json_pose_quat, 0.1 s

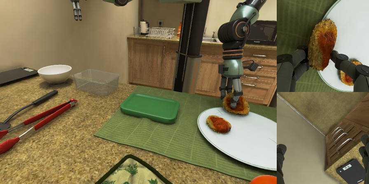R 657 -237 289, 0 0 -100, 0 100 0, 126, tips 0 -75 146, 12 74 147, -12 74 147. L 277 665 51, 2 27 -96, 50 83 24, 17, tips 0 20 147, 12 -15 148, -12 -14 147. Camera 789 971 320, -39 -81 -44, -90 43 2
{"right": {"position": [0.657, -0.237, 0.289], "rotation": [0.001, 0.000, -1.000, 0.001], "gripper": 0.126, "thumb": [0.000, -0.075, 0.146], "index": [0.012, 0.074, 0.147], "middle": [-0.012, 0.074, 0.147]}, "left": {"position": [0.277, 0.665, 0.051], "rotation": [0.025, -0.256, -0.957, -0.135], "gripper": 0.017, "thumb": [0.000, 0.020, 0.147], "index": [0.012, -0.015, 0.148], "middle": [-0.012, -0.014, 0.147]}}

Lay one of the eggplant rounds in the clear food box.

{"right": {"rotation": [0.001, 0.000, -1.000, 0.000]}, "left": {"position": [0.276, 0.664, 0.057], "rotation": [0.043, -0.254, -0.956, -0.137], "gripper": 0.000, "thumb": [0.000, 0.010, 0.143], "index": [0.012, -0.007, 0.144], "middle": [-0.012, -0.008, 0.145]}}
